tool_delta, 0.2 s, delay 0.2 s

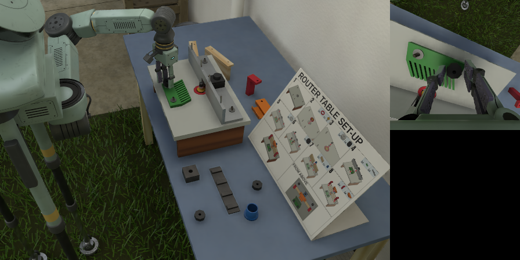R -101 866 1118, -1 100 0, -64 -1 77, 41. Base. Camera 1030, 0 71 70, 100 -1 0

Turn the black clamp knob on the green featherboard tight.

R500500500500500407500 B500500500
